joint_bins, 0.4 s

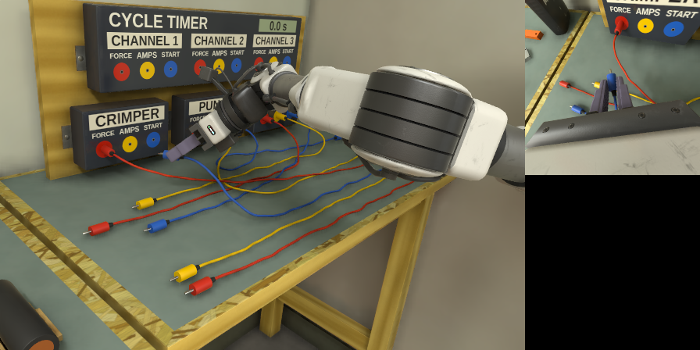R joints -54 105 93 112 126 68 -80, 866 9 100, 75 14 -65, 16 -99 -2, 15. Torso joints 627. Base. Camera 474 673 378, 29 -88 -38, -93 -35 9

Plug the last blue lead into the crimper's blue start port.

146 121 131 103 114 86 178 1 128 128 128 128
